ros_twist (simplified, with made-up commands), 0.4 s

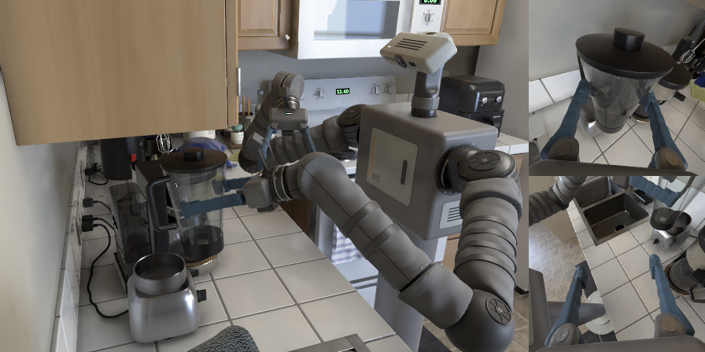R 364 -67 1192, 31 72 -62, 92 -39 0, 124. L 615 66 1197, 67 -67 -33, -71 -71 0, 107. Camera 811 843 1559, -36 -86 -37, -92 38 1

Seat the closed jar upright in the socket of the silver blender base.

right_twist: {linear: {x: 0.000, y: 0.000, z: 0.000}, angular: {x: 0.00, y: 0.00, z: 0.00}}
right_gripper: {position: 0.124}
left_twist: {linear: {x: 0.137, y: 0.002, z: -0.015}, angular: {x: 0.01, y: 0.02, z: 0.05}}
left_gripper: {position: 0.098}
